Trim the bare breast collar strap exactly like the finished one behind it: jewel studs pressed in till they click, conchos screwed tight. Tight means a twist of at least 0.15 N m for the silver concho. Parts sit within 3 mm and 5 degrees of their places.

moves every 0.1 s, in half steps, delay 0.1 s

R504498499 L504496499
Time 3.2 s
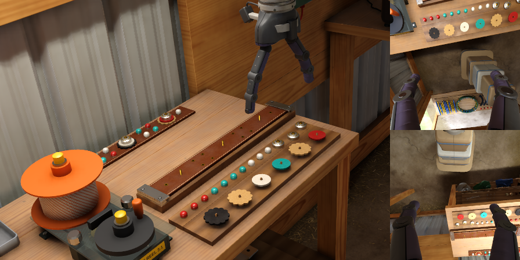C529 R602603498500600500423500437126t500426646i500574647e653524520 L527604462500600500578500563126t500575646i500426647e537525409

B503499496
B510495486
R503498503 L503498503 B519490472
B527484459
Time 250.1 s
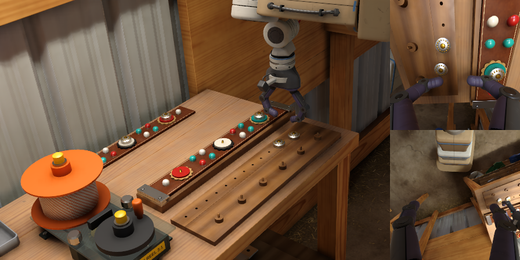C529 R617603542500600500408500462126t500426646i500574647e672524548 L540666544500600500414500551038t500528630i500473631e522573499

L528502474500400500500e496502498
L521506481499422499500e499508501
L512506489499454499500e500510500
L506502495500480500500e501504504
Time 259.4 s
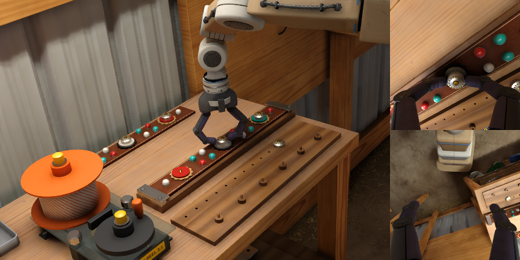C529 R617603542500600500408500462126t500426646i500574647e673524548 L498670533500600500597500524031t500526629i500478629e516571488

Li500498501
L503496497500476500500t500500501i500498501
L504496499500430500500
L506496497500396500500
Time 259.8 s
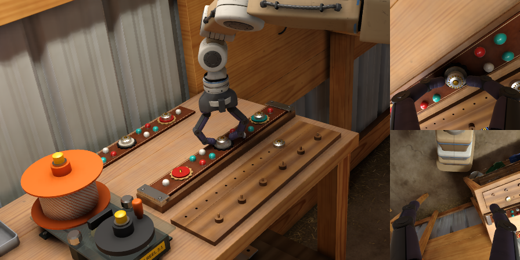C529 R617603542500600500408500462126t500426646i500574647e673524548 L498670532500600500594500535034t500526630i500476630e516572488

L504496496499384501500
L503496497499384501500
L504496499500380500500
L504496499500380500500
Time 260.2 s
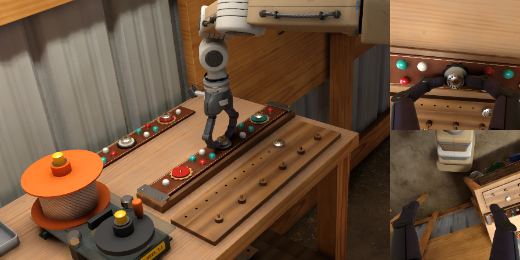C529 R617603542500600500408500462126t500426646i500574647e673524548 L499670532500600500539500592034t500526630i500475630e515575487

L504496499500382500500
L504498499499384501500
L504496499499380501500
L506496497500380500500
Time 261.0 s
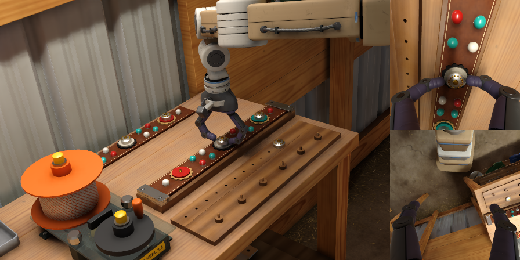C529 R617603542500600500408500462126t500426646i500574647e673524548 L499670532500600500404500529034t500526630i500475630e515579485

L504496502499384501500e507500510
L504496499500380500500e502500509
L503496500500380500500
L503496497500382500500e504498504
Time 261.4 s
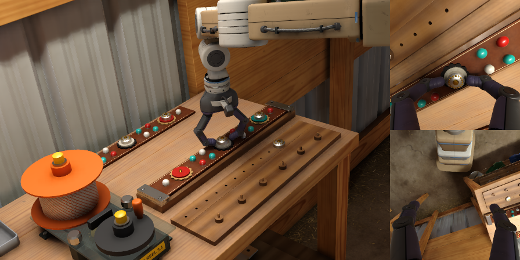C529 R617603542500600500408500462126t500426646i500574647e673524548 L499670533500600500414500449034t500526630i500475630e515579486

L503498497500382500500
L501496499500382500500e504500504
L503496497500380500500
L504496499499382501500e505500506
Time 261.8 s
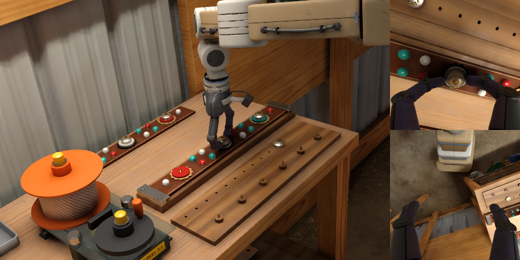C529 R617603542500600500408500462126t500426646i500574647e673524548 L499670533501600500480500402034t500526630i500475630e515580486

L503496497499382501500
L501494499501382501500e501498504
L502496496501382501500e500496503
L503496497500382500500t500494500i500505500
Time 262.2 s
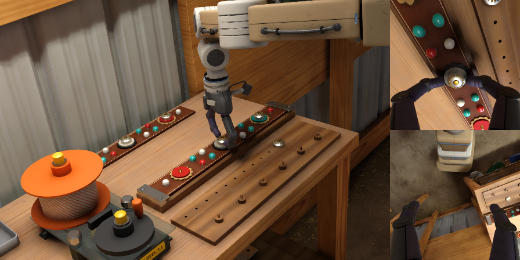C529 R617603542500600500408500462126t500426646i500574647e673524548 L499670533500600500559500419034t500526630i500475630e515579486

L503498497500382500500
L504496499500408500500
L503496497500452500500t500502500i500505501
L504498499500512500500t500500499i500503499
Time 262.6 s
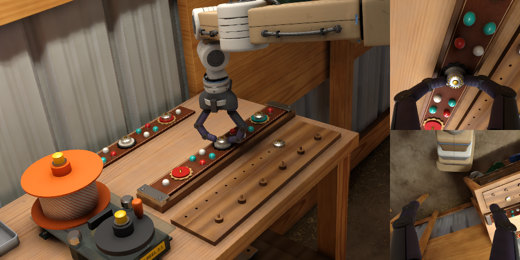C529 R617603542500600500408500462126t500426646i500574647e673524548 L499670532500600500597500478027t500522631i500479631e515581486

L504498499500570500500t500497498i500507497e504488507
L504496499500606500500t500493497i500509495
L504494499501618501500t500494497
L504496499501620501500t500493497i500510495
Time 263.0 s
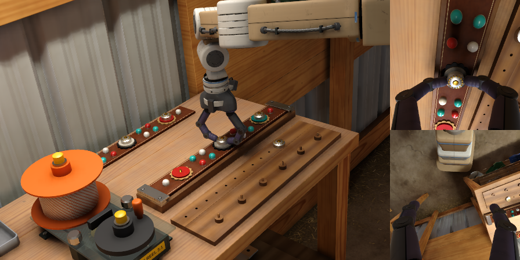C529 R617603542500600500408500462126t500426646i500574647e673524548 L499670533500600500575500434025t500522630i500481630e515579486

L504496499500624500500
L504496499500622500500e504484513
L504494499500624500500
L504494499500624500500
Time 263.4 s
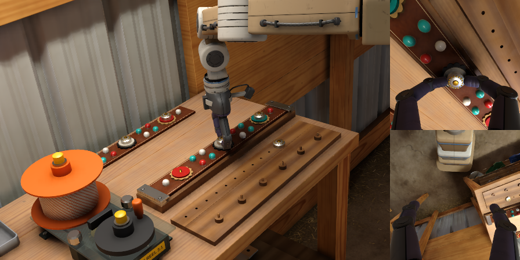C529 R617603542500600500408500462126t500426646i500574647e673524548 L499670533500600500498500400024t500522629i500481630e515575487

L504496499500622500500
L504496499500622500500
L504496499500620500500
L503494497500622500500e503500506
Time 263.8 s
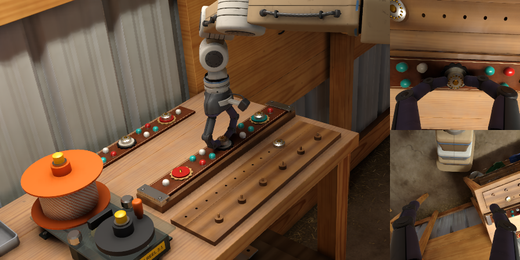C529 R617603542500600500408500462126t500426646i500574647e673524548 L499670533500600500423500436024t500522630i500481630e516573488

L503494497500620500500
L503496497500622500500e503502506
L503496497500624500500
L503496497500622500500e501506504
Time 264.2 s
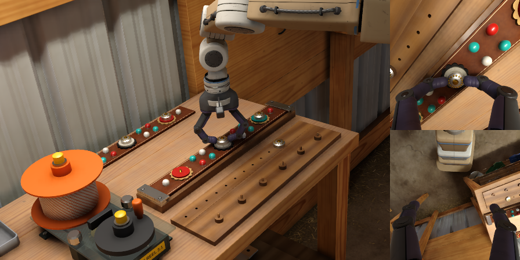C529 R617603542500600500408500462126t500426646i500574647e673524548 L499670532500600500401500516024t500522629i500481630e516572488

L503496497500622500500
L503498497500624500500e503504506
L503496497500624500500e500508506
L503498497500622500500
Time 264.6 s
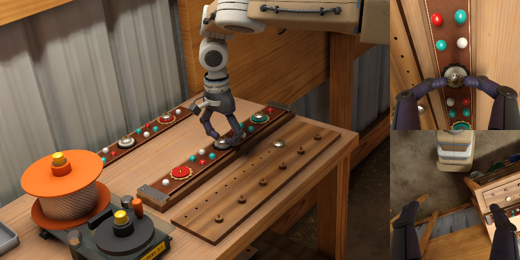C529 R617603542500600500408500462126t500426646i500574647e673524548 L499670532500600500448500586023t500521629i500481630e515573487

L503500497500620500500e503504506
L501500499500620500500
L501500499500620500500e501506507
L501500499500620500500
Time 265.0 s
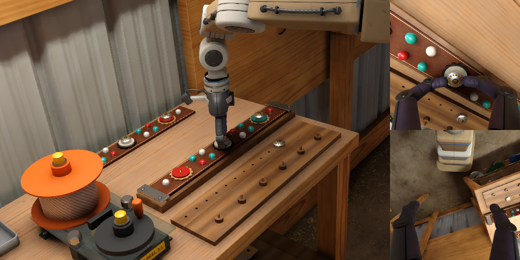C529 R617603542500600500408500462126t500426646i500574647e672524548 L499670532500600500530500595023t500521629i500481629e516572488

L501500499500624500500
L503500500500622500500
L503500500500622500500
L503500500500596500500
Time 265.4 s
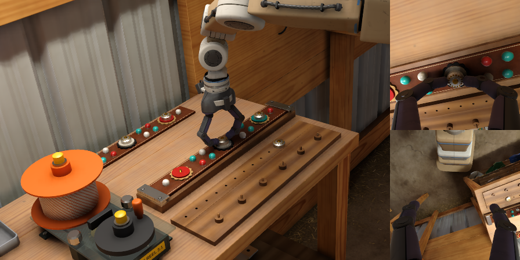C529 R617603542500600500408500462126t500426646i500574647e672524548 L499670532500600500592500540023t500521629i500481629e516569489

L503498500500552500500
hold
hold
hold
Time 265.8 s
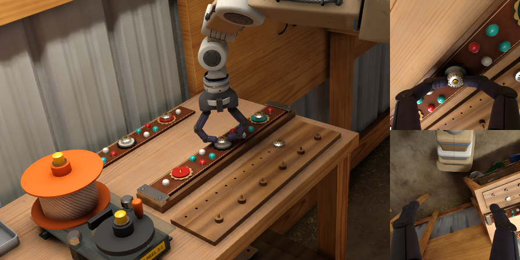C529 R617603542500600500408500462126t500426646i500574647e673524548 L499670532500600500600500507023t500521629i500481629e516568489

Lt500497499i500505498
Lt500501500i500501500
Lt500502500i500498500
Lt500505500i500496500
Li500496500
Lt500502500i500497500
hold
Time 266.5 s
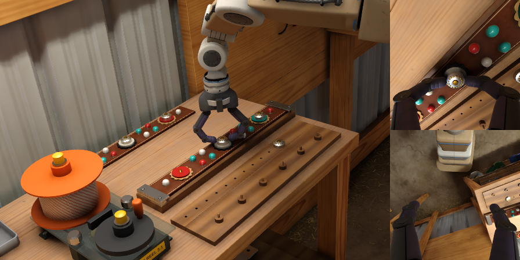C529 R617603542500600500408500462126t500426646i500574647e673524548 L499670533500600500600500507032t500526629i500477629e517569489

Lt500500501i500498501
L503496497500474500500
L503496497500430500500
L503496497500396500500
L504498496500380500500
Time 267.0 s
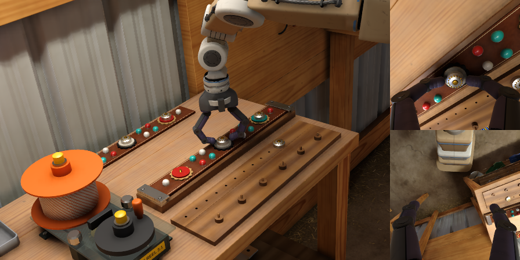C529 R617603542500600500408500462126t500426646i500574647e673524548 L499670532500600500593500537033t500526630i500476630e516570488

L504498496501378501500
L506496497501380501500
L504496499500380500500
L504496499500382500500
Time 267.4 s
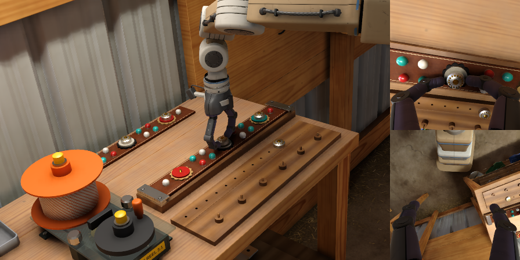C529 R617603542500600500408500462126t500426646i500574647e673524548 L499670532500600501533500594033t500526630i500476630e515574486

L504496499499380501500
L504496499500378500500
L504498499500376500500
L503496497500380500500
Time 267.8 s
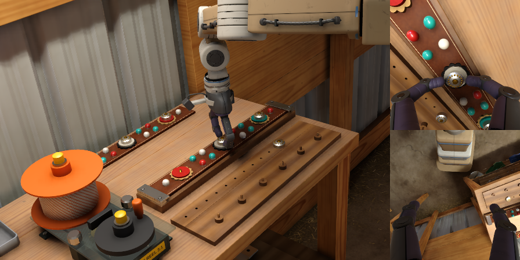C529 R617603542500600500408500462126t500426646i500574647e673524548 L499670532500600500451500587033t500526630i500476630e515578486

L504496499500380500500e502510509
L504496499500380500500
L506496500499378501500e505500512
L504498499499378501500
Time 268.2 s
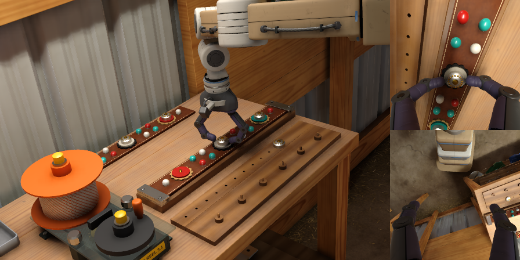C529 R617603542500600500408500462126t500426646i500574647e673524548 L499670532500600500402500521033t500526630i500476630e515579486

L503496500500378500500e504498507
L503496497500382500500
L503496497501380501500e500500506
L503496497501378501500e500498506
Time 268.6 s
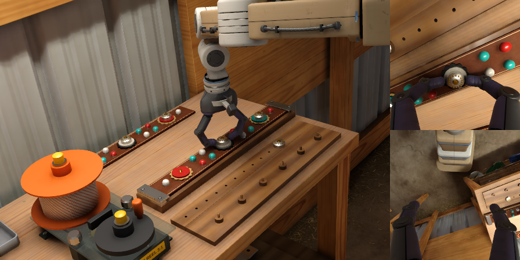C529 R617603542500600500408500462126t500426646i500574647e673524548 L499670533500600500420500440033t500526630i500476630e515580486

L501496499500378500500
L503496500500378500500e505502506
L504496499500380500500
L503496497500380500500e503500503
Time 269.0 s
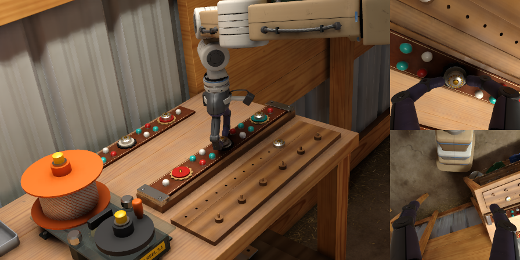C529 R617603542500600500408500462126t500426646i500574647e673524548 L499670533500600500492500400033t500526630i500476630e515579486

L502496496500378500500
L501496499501380501500e501500504
L503498497500378500500t500494500i500505500
L504496499500380500500
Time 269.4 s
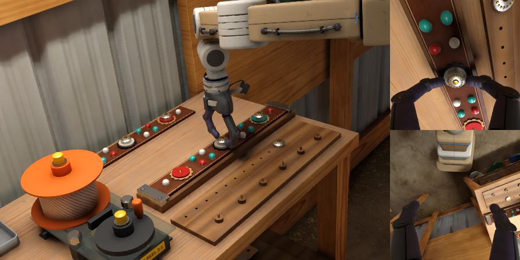C529 R617603542500600500408500462126t500426646i500574647e673524548 L499670533500600500570500428033t500526630i500476630e515580486

L504498496500406500500
L503498497499450501500t500502500i500500501
L501498499500510500500t500500499i500504499
L503498500500570500500t500497498i500507497
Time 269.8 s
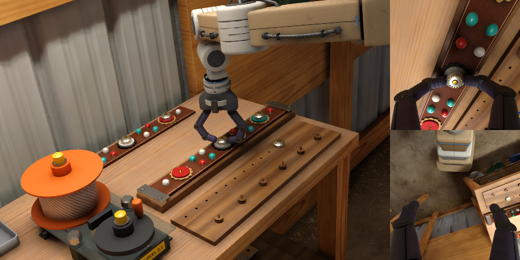C529 R617603542500600500408500462126t500426646i500574647e673524548 L499670532500600500596500473028t500523630i500478631e515582486

L504496499500606500500e502486509
L504494499500622500500t500496498
L506494497500622500500t500495498i500507497
L504494499500624500500i500508496
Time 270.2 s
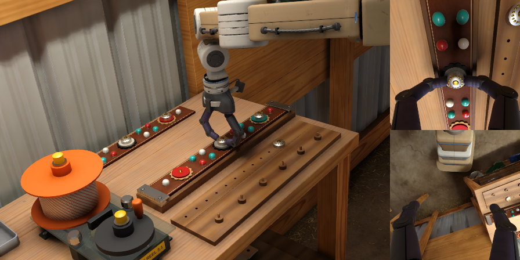C529 R617603542500600500408500462126t500426646i500574647e673524548 L499670533500600500554500416025t500522630i500480630e515579486

L504496499500620500500t500495498e505482509
L504496499501622499500t500493498i500510496
L504494499501624499500t500493497
L504494499500622500500
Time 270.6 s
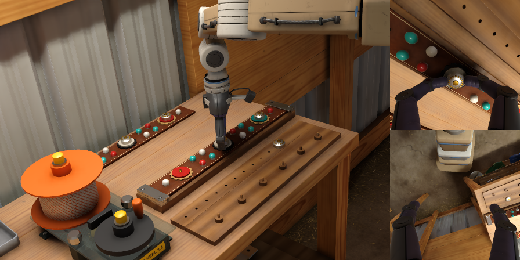C529 R617603542500600500408500462126t500426646i500574647e673524548 L499670533501600500472500404024t500522630i500481630e515575487

L504496499500622500500
L503496497500624500500
L503496497500620500500
L503496497500622500500e505500506
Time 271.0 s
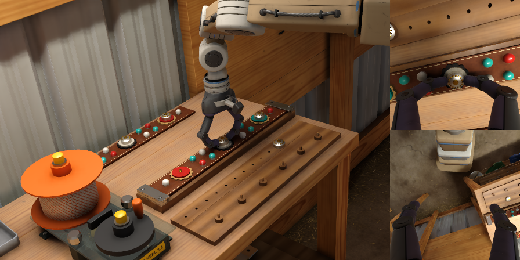C529 R617603542500600500408500462126t500426646i500574647e673524548 L499670532500600500409500459024t500522630i500480630e516572488

L503496497500622500500
L503496497500622500500e504508502
L503496497500620500500
L503496497500620500500e501504504
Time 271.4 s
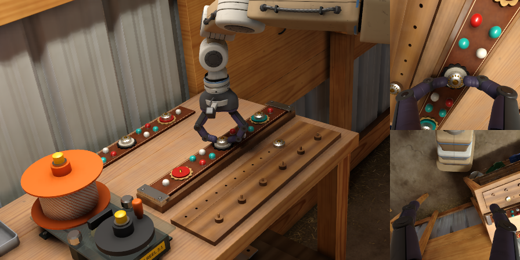C529 R617603542500600500408500462126t500426646i500574647e673524548 L499670532500600500409500542024t500521629i500480630e516573488

L503496497500622500500
L503496497500622500500e504504502
L503496497500622500500
L503496497500624500500e500508503
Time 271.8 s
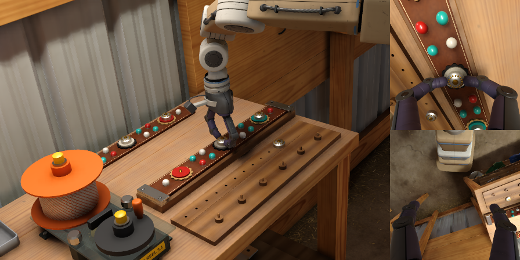C529 R617603542500600500408500462126t500426646i500574647e673524548 L499670532500600500472500596024t500521629i500480630e515572488

L503496497500624500500
L503496497500620500500e500508503
L503496500500622500500
L501496499500624500500t500494498i500511495
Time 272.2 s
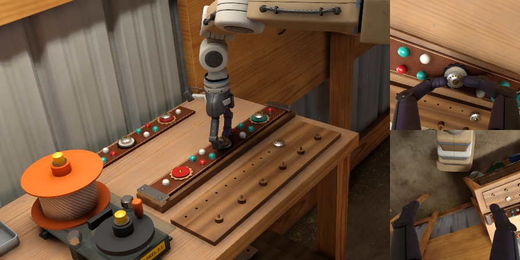C529 R617603542500600500408500462126t500426646i500574647e673524548 L499670532500600500554500584024t500521629i500480630e515573487

L503496500500624500500e507494510
L504496499500622500500
L504498499500596500500e507486513
L504496499500552500500
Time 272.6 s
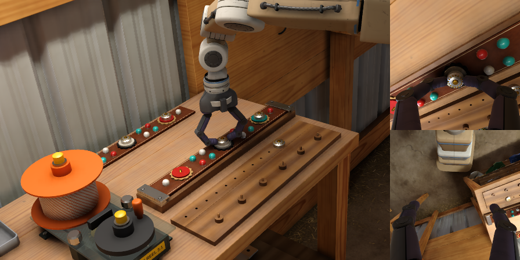C529 R617603542500600500408500462126t500426646i500574647e673524548 L499670532500600500599500515024t500521630i500481630e516570488

L503496497
Lt500495498i500509495
Li500510495
Lt500497499i500505498
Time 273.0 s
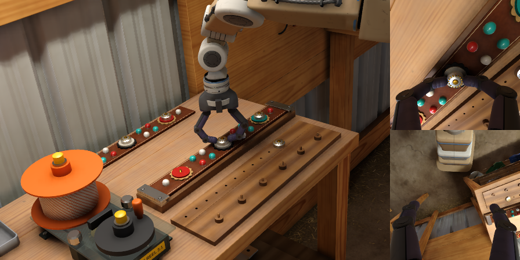C529 R617603542500600500408500462126t500426646i500574647e673524548 L499670532500600500600500502026t500522630i500480631e516569489

Lt500499500i500500501
Lt500502500i500498500
Lt500504500i500496500
Lt500505500
Lt500503500i500497500
Lt500501500i500498500
hold
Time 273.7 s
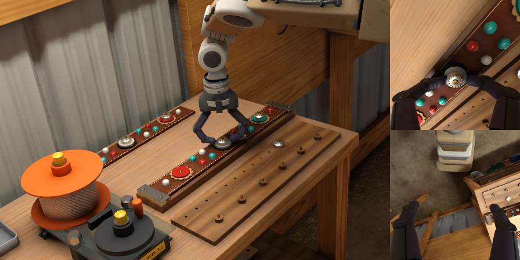C529 R617603542500600500408500462126t500426646i500574647e673524548 L499670532500600500600500502034t500526630i500475631e516569489

Li500499500
hold
L503496500500474500500
L504496499500430500500
L503496497500396500500
L503496497500384500500
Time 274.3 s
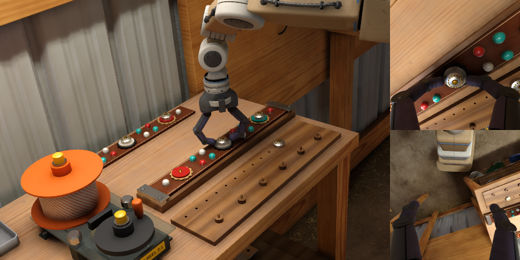C529 R617603542500600500408500462126t500426646i500574647e673524548 L499670532500600500591500542035t500526630i500475631e516571488

L503496497500382500500
L503496497499382501500
L506496497499382501500
L506496497501380501500
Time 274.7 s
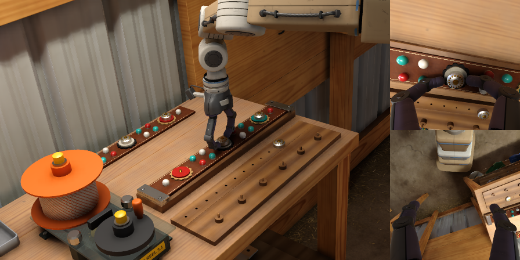C529 R617603542500600500408500462126t500426646i500574647e673524548 L499670532500600500530500595035t500526630i500475631e515575487

L504496499501380501500
L503496497500382500500
L504496499500380500500
L504496499500382500500
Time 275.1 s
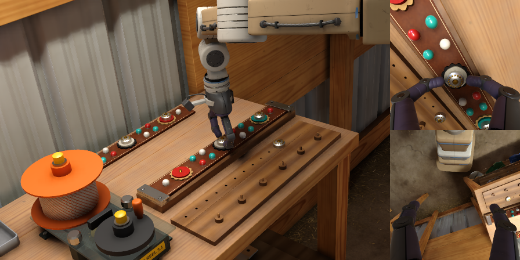C529 R617603542500600500408500462126t500426646i500574647e673524548 L499670532500600500449500586035t500526630i500475631e515578485

L504496499499382501500e505508509
L504496499499380501500
L504496499500382500500e502500509
L504498499500380500500
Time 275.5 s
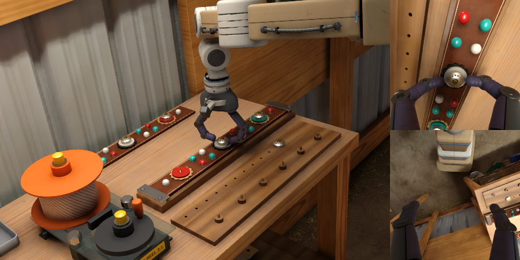C529 R617603542500600500408500462126t500426646i500574647e673524548 L499670532500600500402500519035t500526630i500475631e515579486

L503496500500382500500e505494509
L504496499500378500500
L501496499501380501500t500495500i500505500e501500504
L503500497500382500500
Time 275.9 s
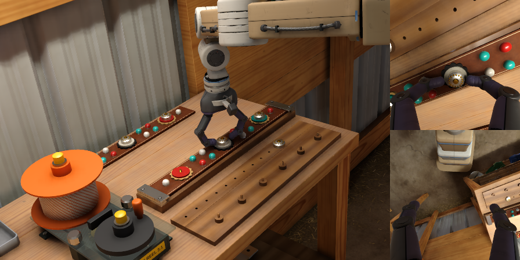C529 R617603542500600500408500462126t500426646i500574647e673524548 L499670532500600500420500440033t500525630i500476631e515579486

L504500499500406500500t500495500i500505500
L504498499500448500500t500502500i500505500
Lt500499499i500506498
Lt500490494i500517491
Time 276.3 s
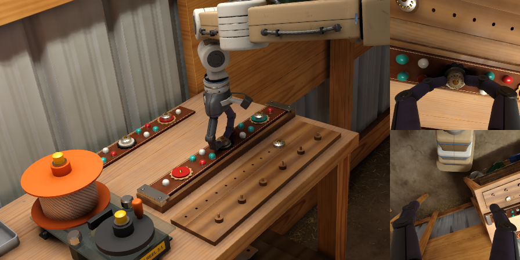C529 R617603542500600500408500462126t500426646i500574647e673524548 L499670533500600500453500412027t500524630i500480631e515580486

L504498496500524500500t500482490i500525483
L504496496500566500500t500481489i500527481
L504496496500600500500t500480490i500528482
L503496497500610500500e504484510
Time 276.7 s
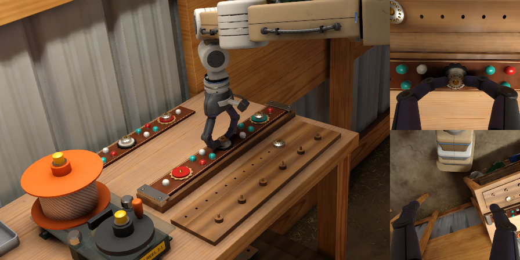C529 R617603542500600500408500462126t500426646i500574647e673524548 L499671533500600500423500437023t500521629i500481630e515579486

L503496497500612500500t500481489
L503498497500612500500i500529481
L503498497500614500500
L503498497500612500500
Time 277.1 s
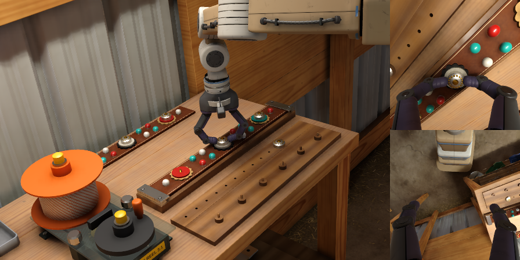C529 R617603542500600500408500462126t500426646i500574647e673524548 L499670532500600500401500510023t500521629i500481630e515576487

L503498497500614500500
L503496497500614500500
L503498497500612500500
L503498497500612500500
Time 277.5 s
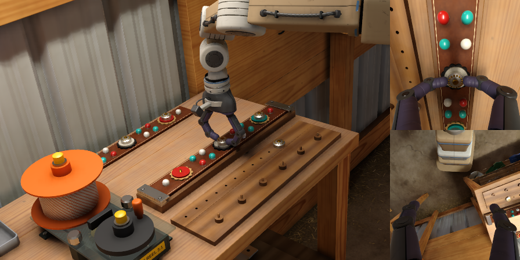C529 R617603542500600500408500462126t500426646i500574647e673524548 L499670532500600500438500578023t500521629i500481630e515573487

L503496497500612500500e501498507
L503496497500612500500e500508503
L503498497501614499500
L503498497500612500500e501500507
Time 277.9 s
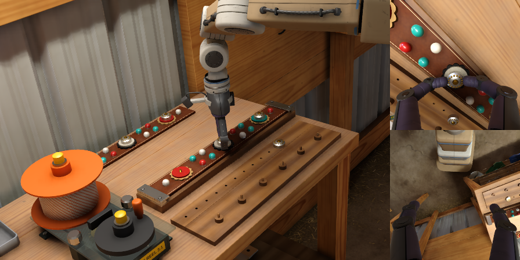C529 R617603542500600500408500462126t500426646i500574647e673524548 L499670532500600500511500599023t500521629i500481630e515573487

L503498497500614500500e505500506
L501498499500614500500e504502507
L501498499500592500500
L504498499500550500500
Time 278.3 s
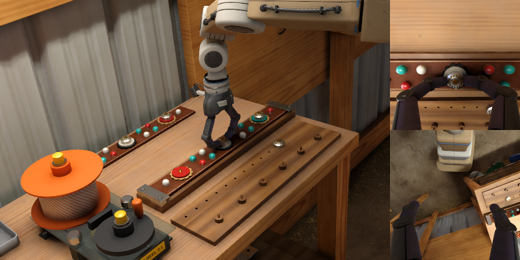C529 R617603542500600500408500462126t500426646i500574647e672524548 L499670532500600500575500566023t500521630i500481630e515572488

hold
hold
hold
Lt500490495i500517492
Lt500500499i500501500
